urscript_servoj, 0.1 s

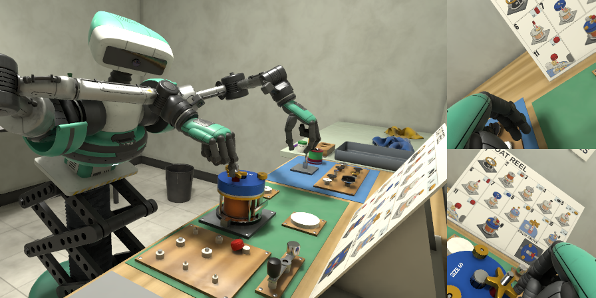R joints 144 49 -107 128 54 -71 91, 580 -83 126, 33 9 -94, 94 -2 33, 0, tips 21 44 80, 16 57 127, 6 44 75, -10 40 66, -23 39 60. L joints 139 58 -101 103 77 -74 53, 637 235 131, 0 0 -100, -100 -9 0, 29, tips 15 -24 124, 24 -69 125, 6 -69 125, -10 -40 66, -22 -40 59. Torso joints 70. Base. Camera 923 -683 356, -49 83 -25, 85 52 5
servoj([2.5133, 0.8475, -1.8660, 2.2376, 0.9367, -1.2394, 1.5966]) # right
rq_move(255) # right
set_thumb([0.021, 0.044, 0.080]) # right
set_index([0.016, 0.057, 0.127]) # right
set_middle([0.006, 0.044, 0.075]) # right
set_ring([-0.010, 0.040, 0.066]) # right
set_little([-0.023, 0.039, 0.060]) # right
servoj([2.4291, 1.0052, -1.7627, 1.8051, 1.3495, -1.2974, 0.9181]) # left
rq_move(177) # left
set_thumb([0.015, -0.024, 0.124]) # left
set_index([0.024, -0.069, 0.125]) # left
set_middle([0.006, -0.069, 0.125]) # left
set_ring([-0.010, -0.040, 0.066]) # left
set_little([-0.022, -0.040, 0.059]) # left
set_torso([0.070])
set_base([0.000, 0.000, 0.0000])

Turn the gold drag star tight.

servoj([2.5160, 0.8404, -1.8578, 2.2534, 0.9435, -1.2552, 1.6099]) # right
set_index([0.017, 0.049, 0.125]) # right
set_middle([0.006, 0.043, 0.075]) # right
servoj([2.4297, 1.0073, -1.7626, 1.8073, 1.3493, -1.2974, 0.9182]) # left
set_thumb([0.015, -0.024, 0.125]) # left
set_middle([0.006, -0.069, 0.126]) # left
set_little([-0.021, -0.039, 0.058]) # left
